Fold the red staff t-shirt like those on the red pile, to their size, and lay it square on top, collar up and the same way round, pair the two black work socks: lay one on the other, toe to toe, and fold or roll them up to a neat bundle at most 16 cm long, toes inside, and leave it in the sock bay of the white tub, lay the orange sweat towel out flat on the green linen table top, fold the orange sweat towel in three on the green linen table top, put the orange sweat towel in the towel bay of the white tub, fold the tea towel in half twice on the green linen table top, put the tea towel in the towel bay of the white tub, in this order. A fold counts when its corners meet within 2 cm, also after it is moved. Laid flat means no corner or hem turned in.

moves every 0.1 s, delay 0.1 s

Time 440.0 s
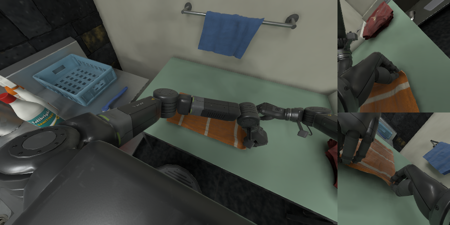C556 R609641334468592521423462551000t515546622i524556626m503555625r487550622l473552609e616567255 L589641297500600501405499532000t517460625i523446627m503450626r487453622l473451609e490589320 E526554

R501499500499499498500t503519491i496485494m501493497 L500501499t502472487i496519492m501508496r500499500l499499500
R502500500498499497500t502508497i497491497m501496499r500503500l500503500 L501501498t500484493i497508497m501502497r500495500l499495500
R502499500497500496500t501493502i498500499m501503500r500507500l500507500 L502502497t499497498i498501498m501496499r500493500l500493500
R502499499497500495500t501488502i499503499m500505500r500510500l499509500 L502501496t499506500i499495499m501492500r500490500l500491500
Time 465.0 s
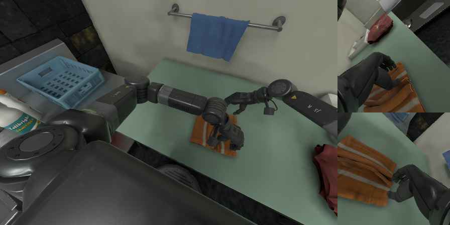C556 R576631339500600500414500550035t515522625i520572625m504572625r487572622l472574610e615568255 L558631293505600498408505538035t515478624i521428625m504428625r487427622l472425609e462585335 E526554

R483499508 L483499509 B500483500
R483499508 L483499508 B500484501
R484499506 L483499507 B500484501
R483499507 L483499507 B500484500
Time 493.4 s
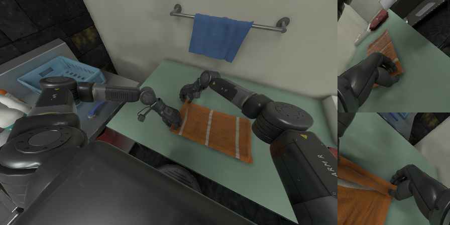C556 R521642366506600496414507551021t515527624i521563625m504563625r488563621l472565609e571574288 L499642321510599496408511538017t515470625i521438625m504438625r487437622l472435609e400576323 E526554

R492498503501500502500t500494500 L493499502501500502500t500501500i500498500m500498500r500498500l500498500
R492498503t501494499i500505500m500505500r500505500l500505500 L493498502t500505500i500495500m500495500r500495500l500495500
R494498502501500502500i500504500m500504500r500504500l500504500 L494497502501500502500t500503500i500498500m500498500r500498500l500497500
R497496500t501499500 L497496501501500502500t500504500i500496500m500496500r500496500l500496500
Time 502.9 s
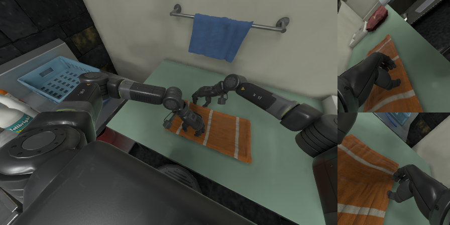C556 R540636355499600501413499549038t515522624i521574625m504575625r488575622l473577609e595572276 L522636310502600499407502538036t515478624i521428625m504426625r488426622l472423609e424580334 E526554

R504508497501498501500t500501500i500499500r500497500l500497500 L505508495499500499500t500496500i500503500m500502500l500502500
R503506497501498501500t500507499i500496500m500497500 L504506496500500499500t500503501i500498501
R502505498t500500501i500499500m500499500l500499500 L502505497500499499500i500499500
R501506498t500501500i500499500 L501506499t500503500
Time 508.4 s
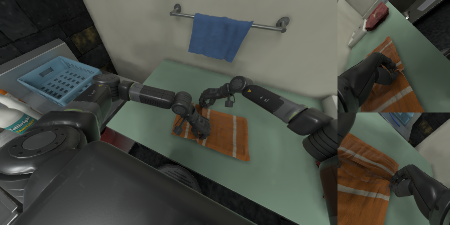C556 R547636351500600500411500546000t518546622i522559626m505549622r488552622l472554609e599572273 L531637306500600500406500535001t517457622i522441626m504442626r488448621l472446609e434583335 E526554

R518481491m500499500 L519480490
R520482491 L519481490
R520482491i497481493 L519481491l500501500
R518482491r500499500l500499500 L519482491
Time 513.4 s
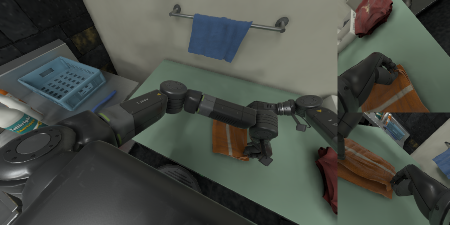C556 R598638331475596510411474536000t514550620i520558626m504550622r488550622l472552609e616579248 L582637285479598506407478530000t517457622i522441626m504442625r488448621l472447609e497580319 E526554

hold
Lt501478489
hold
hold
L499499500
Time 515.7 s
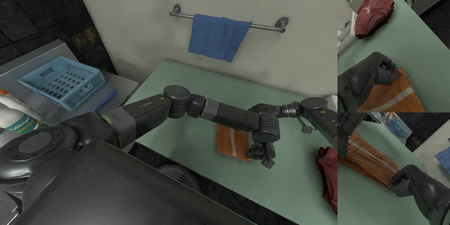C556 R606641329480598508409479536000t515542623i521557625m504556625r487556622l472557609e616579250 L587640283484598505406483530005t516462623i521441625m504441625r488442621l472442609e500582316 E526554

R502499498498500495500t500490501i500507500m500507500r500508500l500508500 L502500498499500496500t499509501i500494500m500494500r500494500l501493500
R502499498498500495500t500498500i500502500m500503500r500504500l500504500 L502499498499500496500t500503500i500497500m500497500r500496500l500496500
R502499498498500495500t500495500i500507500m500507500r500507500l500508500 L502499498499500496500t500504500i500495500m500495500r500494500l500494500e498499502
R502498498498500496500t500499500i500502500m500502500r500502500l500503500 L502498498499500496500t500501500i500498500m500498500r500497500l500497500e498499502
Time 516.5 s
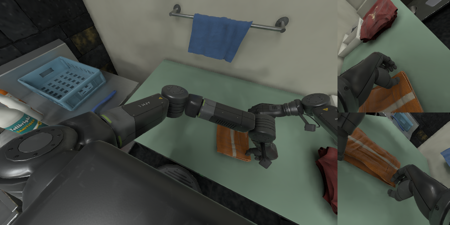C556 R609639327490599504407489536026t515527624i521567625m504567625r488568621l472570609e617576249 L589639282491600503405491531026t514474624i521433625m504432625r488432621l472430609e498583317 E526554

R502480498t500498500i500502500m500502500r500502500l500502500 L494481498
R501481498t500498500r500502500 L494482498t501502500i500498500r500499500
R501484498 L495485498m500499500l500499500
R500488499 L496489498
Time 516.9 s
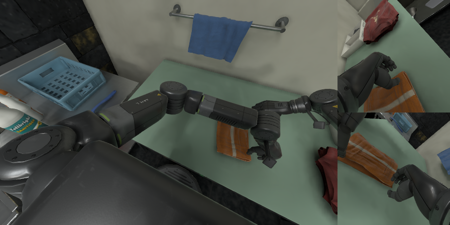C556 R610633327490599504407489536030t515525624i521569625m504569625r488570621l472572609e619573247 L588633282492600503405491531030t515475624i521431625m504431625r488430621l472428609e497580319 E526554

L497493499
hold
hold
hold
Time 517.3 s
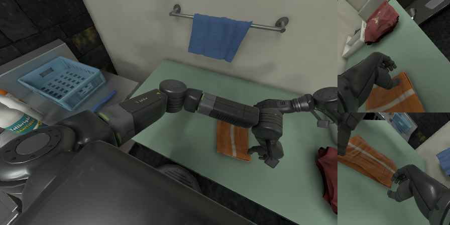C556 R610631327490599504407489536031t515524624i521569625m504570625r488571621l472572609e619572247 L587630282491600503405491531031t515477624i521430625m504430625r488430621l472428609e497579320 E526554

R499497498501501501500 L497498501
R499496498502503502500t500499500i500501500m500501500r500501500l500502500 L494497502500499499500
R498493496504506504500 L489495504
R497491496505508506500t500498500i500502500m500502500r500501500 L485494506500498499500
R497490494506510507500m500501500 L481493508500498499500
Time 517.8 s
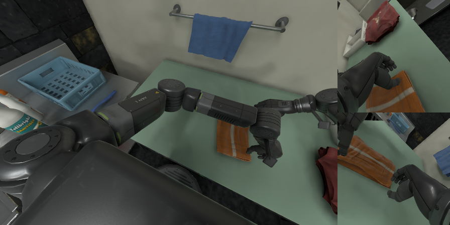C556 R610630327487599507409486539032t515523624i521570625m504570625r488571621l472573609e620572244 L585630282492600503405492530032t515477624i521430625m504430625r488430621l472428609e495579322 E526554

R496490494507511508500m500501500r500501500l500501500 L479493509500498499500
R495490492507512509500i500501500m500501500 L478492510499498499500
R495490492508512509500t500498500i500501500m500502500r500502500l500502500 L479492510499498499500
R494491492508512509500i500501500m500501500r500501500 L479492510499497499500
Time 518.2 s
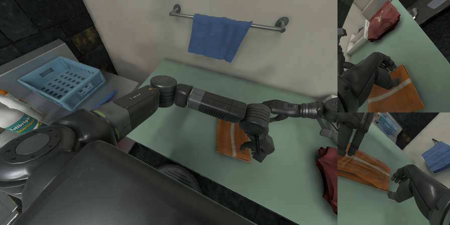C556 R609627325480597516416475549035t515522624i521572625m504572625r488572621l472574609e624574233 L579628285493600503404493528032t515477624i521430625m504430625r488430621l472428609e488579327 E526554

R494493492508512508500i500502500m500501500r500501500 L479493510500497499500e481495512
R493494492507512508500i500501500r500501500 L478493510500498499500
R493494491507512508500t501499500i500501500m500501500l501501500 L478493510500498499500
R492494491508512509500i500501500m500501500r500501500 L478493510500498499500
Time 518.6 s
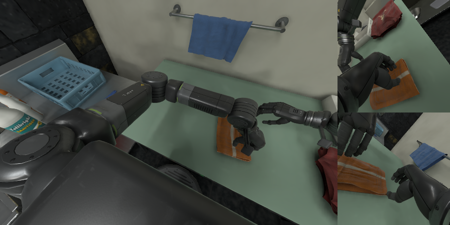C556 R607624323473592530429460558038t514520624i521573625m504573625r487574622l472576609e626575221 L572625290495600502403495524032t515477624i521430625m504430625r488430621l472428609e480578332 E526554

R492496491508511509500t500498500i500502500m500502500r500502500l500502500 L479493510500498499500
R491497491508511509500i500501500 L479494510500498499500
R491497491508511509500t500498500i500501500l500502500 L479494510499497499500
R490498490508512508500m500501500 L478494510
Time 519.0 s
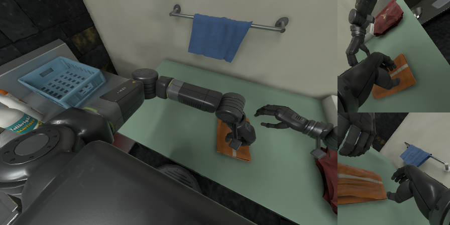C556 R604622320468584545446445563041t515519624i521575625m504575625r487576622l472577610e626577211 L563622294497600501402496521032t515477624i521430625m504430625r488430621l472428609e471578335 E526554

R490498490507512508500i500501500m500501500r500501500 L478494510500498499500
R490499490502512505500t500499500i500501500m500501500 L479495510500498499500
R489499491497512503500t500498500i500502500m500501500r500502500l500501500 L479495510500497499500
R488499492493511501500m500501500r500501500 L479495510
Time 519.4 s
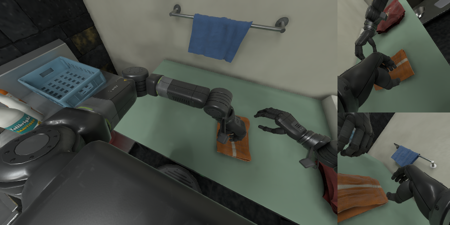C556 R600621317468576556462435566043t515518624i521576625m504576625r487577622l473579610e624579201 L555621298498600501402498518032t515477624i521430625m504430625r488430621l472428609e462577338 E526554

R487500492491511500500m500501500r500501500l500502500 L479496510500498499500
R489499493491510499500m500501500r500501500 L481496509499498499500
R490500494491509499500 L484497507499498499500
R491500494492508499500t500499500i500501500m500501500r500501500 L486497507
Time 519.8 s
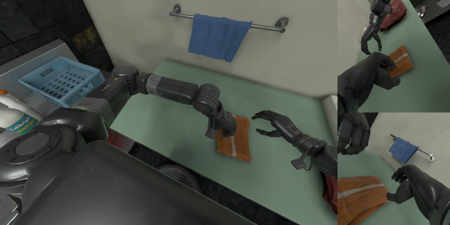C556 R597622313476582552473443578046t515516624i521577625m504577625r487578621l473580610e626572198 L548619302499600500401499515032t515477624i521430625m504430625r488430621l472428609e453577339 E526554

R490500495494507499500 L487497506500499499500
R491500495495506499500 L488497506500498500500
R491500495495505500500 L489498505500498500500
R493501495494505499500t500499500i500501500m500501500r500501500l500501500 L490498504
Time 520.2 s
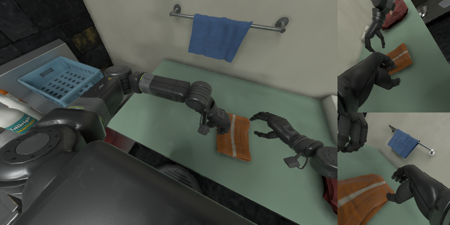C556 R594622311482586547481450584048t515515624i521578625m504578625r487579621l473581610e628561201 L543618304500600500401500513032t515477624i521430625m504430625r488430621l472428609e447577340 E526554

R491502493493507499500 L487498506500498500500e486495501
R488503491491510499500 L483497508500497500500
R485505489489511499500t500499500i500501500m500501500r500501500l500501500e501478518 L479497510500496500500
R484507489488512498500e501485519 L478497511500496500500
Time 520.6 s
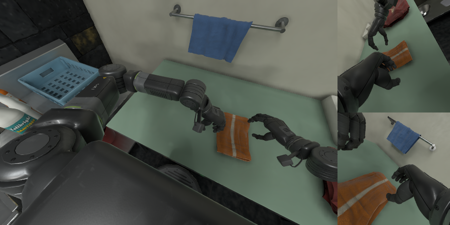C556 R591623309485590542487456589049t515515624i521579625m504579625r487579621l472581610e629552206 L539618306500600500401500511032t515477624i521430625m504430625r488430621l472428609e442575340 E526554

R483508488488512498500t500499500i500501500m500501500r500501500l500501500e500493519 L478497511500496500500
R483508488488512498500e500496520 L479497511500496500500
R482507488488511499500t500498500i500501500m500501500r500501500l500501500e500499520 L479496510500496500500
R482508488489511499500t500499500e499504522 L479497510500496500500
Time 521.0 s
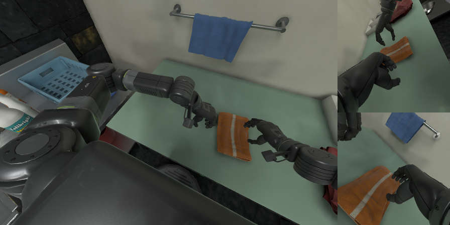C556 R585626304494596528504472596051t515514624i521580625m504580625r487580621l472582610e629547213 L531617311500600500400500505032t515477624i521430625m504430625r488430621l472428609e432574339 E526554

R481509488489512499500t500498500i500502500m500501500r500502500l500502500e499507525 L479498510500497500500
R481510488489512498500t500499500i500501500r500501500l500501500e499510527 L479498511500497500500
R482510488489511498500t500499500i500501500m500502500r500502500l500501500e497512528 L480498511500497500500
R483510488490510499500m500501500r500501500e496515525 L481498510500496500500
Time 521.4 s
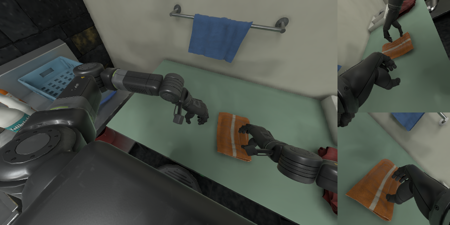C556 R579630299498599514519487597054t514512624i521581625m504581625r487582621l472584610e629550222 L523616315500600500400500500032t515477624i521430625m504430625r488430621l472428609e423572337 E526554

R486508491492508499500e497512521 L485499507
R490506493495506500500e497507516 L490499505500498500500
R495502497497503500500e498501510 L495499502
Re499500504
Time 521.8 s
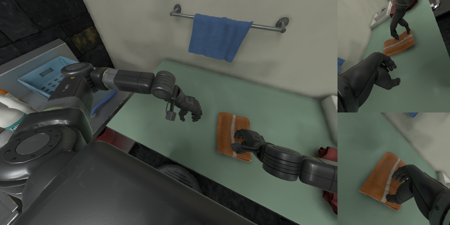C556 R574634294501600503529497596055t514512624i521582625m504582625r487583621l472585610e628554231 L517616318500600500400500496032t515477624i521430625m504430625r488430621l472428609e416571335 E526554

hold
L500499500
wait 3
R500500500
L500499500
hold
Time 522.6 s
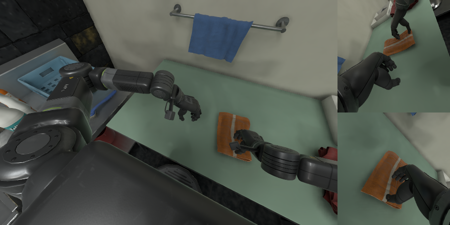C556 R573634294500600502530498595055t514512624i521582625m504582625r487583621l472585610e628554231 L517616318500600500400500496032t515477624i521430625m504430625r488430621l472428609e416571334 E526554

hold
L500499499
hold
R500500499
R500503499
R501506499
R501510498
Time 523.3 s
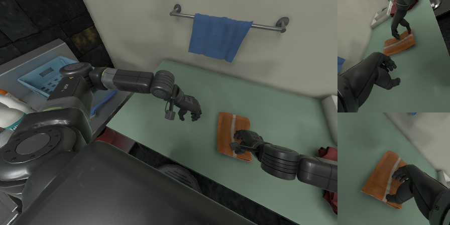C556 R573634294500600502530498595055t514512624i521582625m504582625r487583621l472585610e628555231 L517616318500600500400500496032t515477624i521430625m504430625r488430621l472428609e416571335 E526554

R501511498
R500510498
R500508499e500509498
R500507499e500511496
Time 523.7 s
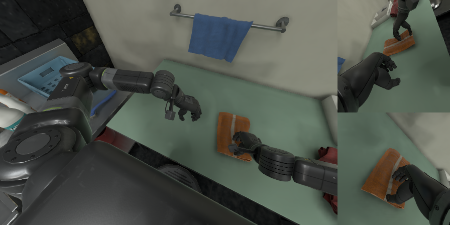C556 R574639294500600501530499595055t514512624i521582625m504582625r487583621l472585610e628557231 L517616318500600500400500496032t515477624i521430625m504430625r488430621l472428609e416571335 E526554

R500507500e500510497
R500506500e500508498
R500504500
R500504499t501499500i500501500
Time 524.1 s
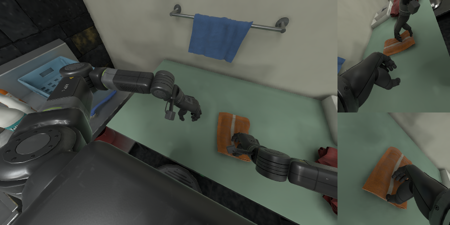C556 R574642294500600502530498595055t514512624i521581625m504582625r487583621l472585610e628561231 L517616318500600500400500496032t515477624i521430625m504430625r488430621l472428609e416571335 E526554

hold
Rm500501500
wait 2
R500502500t501501500i500499500r500496500l500497500
R500502501t501508500i500496500m500498500r500494500l500494500
R501502502t501519498i499491500m500495500
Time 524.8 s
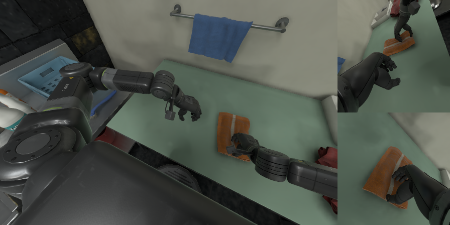C556 R574642294500600502530498595055t515512624i521581625m504582625r487583621l472585610e628562230 L517616318500600500400500496032t515477624i521430625m504430625r488430621l472428609e416571335 E526554

R501502503t502530494i499485498m500492499r500496500l500497500
R501502503t503529492i499483497m500491498r500496500l500496500
R500502502500500500500t502519494i500486497m500490498r500493500l500493500
R500501501t500504500i500492499m500493500r500492500l500492500
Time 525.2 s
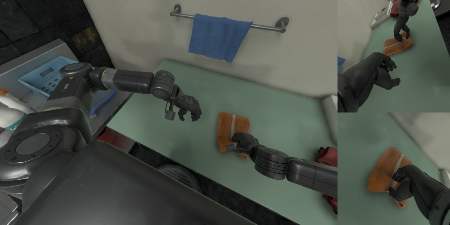C556 R574642295501600502530498595020t516537620i520569624m504575624r487575621l472578610e627562231 L517616318500600500400500496032t515477624i521430625m504430625r488430621l472428609e416571335 E526554

R500501501t499498502i500496500r500493500l500493500
R501501501500500500500t499495503r500494500l501495500
R501501501t499495502i500498500l501496500
R501502502t499494502i500500501r500499500l500499500
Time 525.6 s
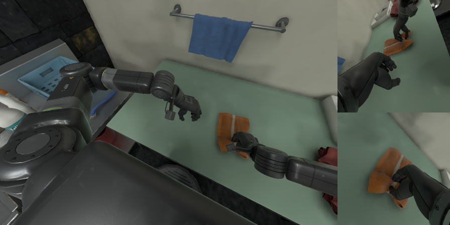C556 R575642296501600502530498595015t516537621i520565624m504569624r487567622l472569610e627562231 L517616318500600500400500496032t515477624i521430625m504430625r488430621l472428609e416571335 E526554

R501502502t499490503i501502501m500500501r500502500l500502500
R501502502t499494502m500502501r500499500l500499500
R501502501t500501501i500499500m500500501r500498500
R501502501501500499500t500510498i500495499m500498500
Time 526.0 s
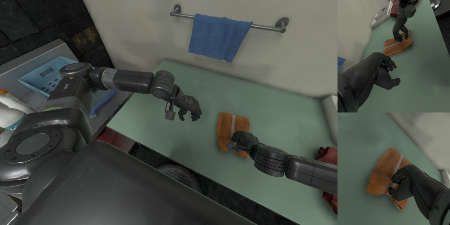C556 R575642297501600503530497595018t516534622i521565625m504568624r487566621l472568610e627562232 L517616318500600500400500496032t515477624i521430625m504430625r488430621l472428609e416571335 E526554

R501502502t501518494i500491497m500495499
R502502503t502523491i500488496m501493498r500498500l500498500
Rt502521491i499488496r500498500
R502501503t502520491r500498500l500498500
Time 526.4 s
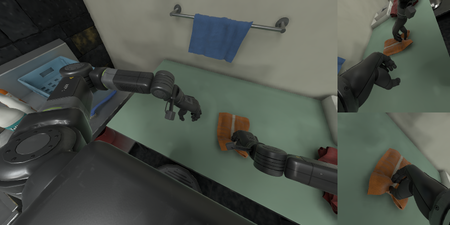C556 R575642298501600503530496595011t516538622i521562624m504565624r487563621l473566610e627562232 L517616319500600500400500496032t515477624i521430625m504430625r488430621l472428609e416571335 E526554

R501502503501501500500t502521491i499488497m500495499r500498500l500498500
R502502503
R502502503501500500500i500487496m500494498r500498500
R502502503501500499500t503522490i500487496m500494498r500498500l500498500
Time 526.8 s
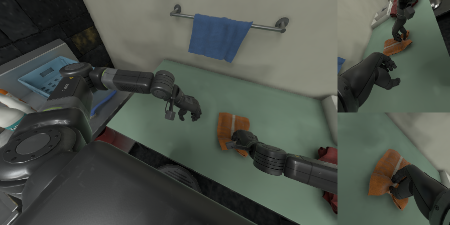C556 R575642299501600504530495595009t515539622i520561624m504564624r487561622l472563610e627562233 L517616319500600500400500496032t515477624i521430625m504430625r488430621l472428609e416571335 E526554

R502502503t503523490m500494498
R501502502501500499500m500494498
Ri499487495m500494498r500498500
Rm500493498l500499500
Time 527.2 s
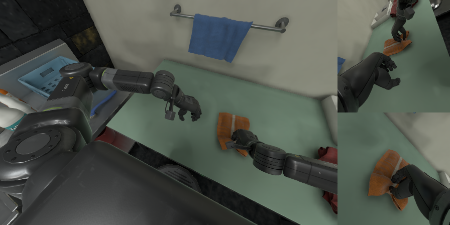C556 R576642300502600506530494595008t516539622i521561625m504563624r487560622l472561610e627563233 L517616319500600500400500496032t515477624i521430625m504430625r488430621l472428609e416571335 E526554

Ri499486495
hold
Rt503524490
hold
hold
Rt503524489i500485495m501493497r500498500l500499500
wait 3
R501499500
R501495501
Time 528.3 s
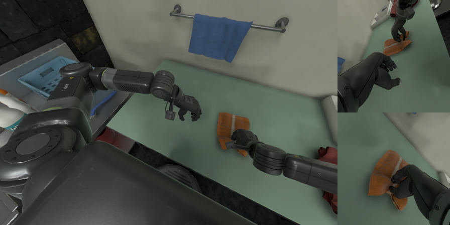C556 R576642300502600506530494595008t516539623i521561625m504563625r487558622l472559610e627563233 L517616319500600500400500496032t515477624i521430625m504430625r488430621l472428609e416571335 E526554

R502487502e501491499
R502479502t502524489m500492498e502485498
R502473503e503481496
R501471504m500492497l500499500
